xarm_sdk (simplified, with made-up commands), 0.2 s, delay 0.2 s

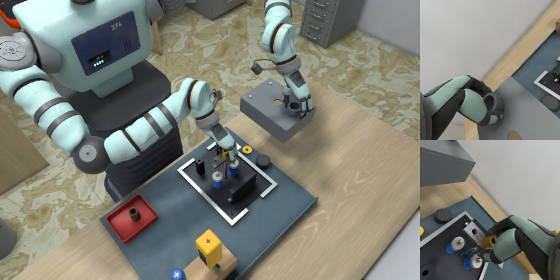R 487 80 149, 0 0 -100, 100 -1 0, 21, tips 13 22 104, 18 56 105, 3 56 105. L 545 290 224, -3 0 -100, -100 0 3, 32, tips 12 -17 104, 17 -61 105, 3 -62 105. Base. Camera 864 -262 877, -49 37 -79, 66 75 -5
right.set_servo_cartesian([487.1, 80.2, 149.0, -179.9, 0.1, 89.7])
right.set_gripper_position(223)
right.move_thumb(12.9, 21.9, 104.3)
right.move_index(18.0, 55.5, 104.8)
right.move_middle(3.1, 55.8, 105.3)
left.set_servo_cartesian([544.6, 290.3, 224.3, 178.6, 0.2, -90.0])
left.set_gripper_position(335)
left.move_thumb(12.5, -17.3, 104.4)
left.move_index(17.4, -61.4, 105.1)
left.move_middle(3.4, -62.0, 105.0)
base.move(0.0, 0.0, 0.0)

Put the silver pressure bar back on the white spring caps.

right.set_servo_cartesian([487.2, 79.0, 145.1, -179.6, 0.6, 90.2])
right.set_gripper_position(69)
right.move_thumb(13.8, 36.7, 100.5)
right.move_index(17.2, 46.0, 102.1)
right.move_middle(3.3, 50.0, 103.3)
left.set_servo_cartesian([544.4, 290.1, 225.1, 178.4, 0.2, -90.0])
left.set_gripper_position(181)
left.move_thumb(15.8, -47.3, 93.3)
left.move_index(16.8, -41.5, 99.2)
left.move_middle(3.3, -52.0, 102.5)
base.move(0.2, -0.1, 0.0)
